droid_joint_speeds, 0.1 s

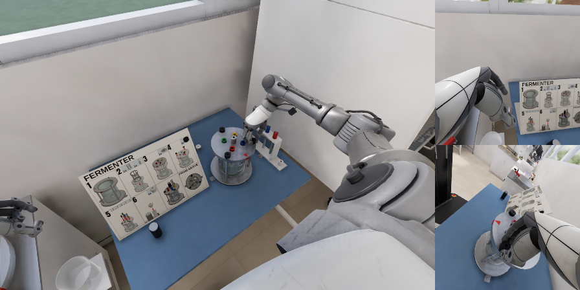R joints 22 59 -18 75 99 -84 -85, 544 -516 968, -1 -1 -100, 10 99 -1, 18, tips 16 34 133, 26 68 135, 7 68 134, -11 45 64. L joints 50 80 -85 134 4 -41 132, 539 202 1122, 12 -56 -82, -98 -20 0, 18, tips 16 -27 122, 18 -75 123, 7 -47 80, -11 -43 71. Torso joints 921. Base. Head -34 48. Camera 123 -45 1618, 55 -37 -75, -56 -83 0

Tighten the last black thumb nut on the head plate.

[-0.73, 0.13, 0.23, 0.92, -0.75, 1.34, 2.28, 0.97, -0.010, -0.022, 0.001, 0.000, 0.000, 0.000, -0.003, 0.019, 0.001, 0.001, 0.008, -0.019, 0.01, -0.01, 0.00, -0.02, 0.01, 0.01, -0.01, 0.83, 0.000, 0.000, 0.000, 0.000, 0.000, 0.000, 0.000, 0.000, 0.000, 0.000, 0.000, 0.000, 0.000, 0.000, 0.000, 0.00, 0.00, 0.00]
